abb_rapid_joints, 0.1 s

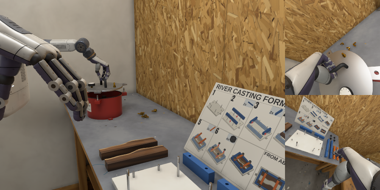R joints -37 71 81 123 89 -98 14, 345 -479 348, 0 0 -100, 100 0 0, 96, tips 15 -12 123, 21 106 124, 4 106 125, -13 107 122, -28 104 102. L joints 82 112 -81 118 78 -56 27, 386 545 216, -2 -1 -100, -96 -27 2, 8, tips 16 -36 124, 21 -59 125, 4 -59 125, -12 -59 121, -28 -55 109. Torso joints 696. Camera 457 -822 450, 11 96 -24, 99 -12 -2
T_ROB_R: MoveAbsJ [-37.0,70.7,80.9,122.9,88.9,-97.9,13.9], vmax, fine, tool0;
T_ROB_R: g_MoveTo 96.0;
T_ROB_R: Set_thumb [14.9,-12.0,123.1];
T_ROB_R: Set_index [21.1,105.7,124.2];
T_ROB_R: Set_middle [3.9,106.3,125.3];
T_ROB_R: Set_ring [-12.5,106.7,121.6];
T_ROB_R: Set_little [-28.1,104.4,102.2];
T_ROB_L: MoveAbsJ [81.8,111.7,-81.3,117.8,78.3,-56.5,26.5], vmax, fine, tool0;
T_ROB_L: g_MoveTo 7.6;
T_ROB_L: Set_thumb [15.6,-36.2,124.0];
T_ROB_L: Set_index [21.0,-59.0,125.5];
T_ROB_L: Set_middle [3.9,-58.6,125.2];
T_ROB_L: Set_ring [-12.3,-58.9,121.2];
T_ROB_L: Set_little [-27.8,-55.2,109.0];
Set_torso [696.1];

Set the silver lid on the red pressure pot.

T_ROB_R: MoveAbsJ [-37.0,70.4,81.0,122.9,88.9,-97.9,13.6], vmax, fine, tool0;
T_ROB_L: MoveAbsJ [81.6,111.4,-81.0,117.1,80.0,-57.0,24.0], vmax, fine, tool0;
T_ROB_L: g_MoveTo 0.0;
T_ROB_L: Set_thumb [15.7,-58.4,114.8];
T_ROB_L: Set_index [19.9,-45.8,120.2];
T_ROB_L: Set_middle [4.7,-51.8,122.4];
T_ROB_L: Set_ring [-11.8,-57.1,120.4];
T_ROB_L: Set_little [-27.7,-55.8,109.0];
